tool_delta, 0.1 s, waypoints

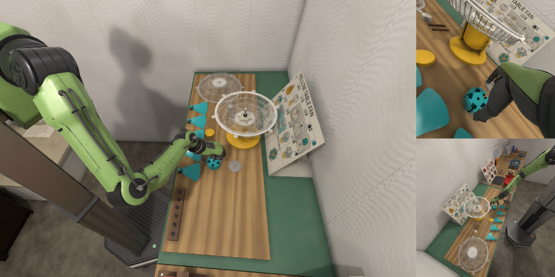R -28 819 518, 0 100 0, 96 0 26, 53, tips 15 0 124, 15 93 125, 6 44 74, -10 40 66. Base. Camera 887, -5 79 61, 100 7 0

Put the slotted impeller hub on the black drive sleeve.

R501499516500500500501t500499501i500500500m500500500r500500500 B500500500
